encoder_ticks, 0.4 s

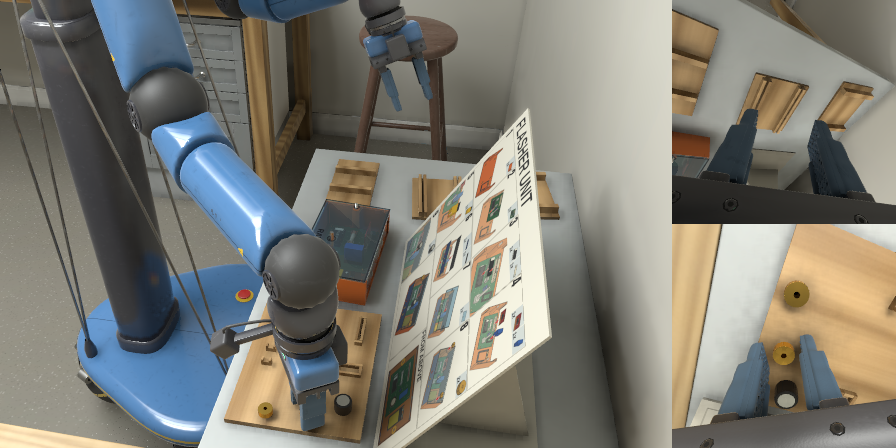R joints 45 22 66 0 -89 -75, 421 -561 26, 0 0 -100, -50 87 0, 30. L joints -26 3 112 0 -89 -48, 489 18 154, 39 -19 -90, 89 32 32, 46. Torso joints 755. Base. Camera 542 -1037 695, -14 77 -62, 98 18 0
2564,2297,2803,2047,1041,1191,30,1755,2077,3320,2048,1037,1507,46,755,0,0,2048

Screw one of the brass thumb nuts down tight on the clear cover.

2564,2298,2799,2047,1044,1191,0,1755,2077,3320,2048,1037,1507,46,755,0,0,2048
